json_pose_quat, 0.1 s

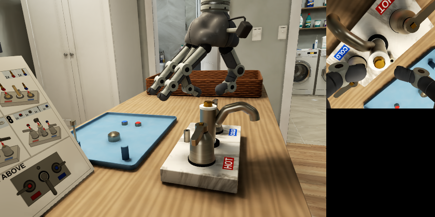R 459 31 997, 6 5 -100, 67 74 7, 40, tips 0 -33 157, 30 124 157, 0 30 160, -30 124 157. Base. Camera 327 537 1117, 43 -86 -28, -90 -43 -5
{"arm": {"position": [0.459, 0.031, 0.997], "rotation": [0.020, 0.360, 0.932, 0.032], "gripper": 0.040, "thumb": [0.000, -0.033, 0.157], "index": [0.030, 0.124, 0.157], "middle": [0.000, 0.030, 0.160], "ring": [-0.030, 0.124, 0.157]}, "base": [0.000, 0.000, 0.000]}

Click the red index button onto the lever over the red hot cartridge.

{"arm": {"position": [0.459, 0.032, 1.001], "rotation": [0.018, 0.359, 0.933, 0.031], "gripper": 0.039, "thumb": [0.000, -0.032, 0.158]}}
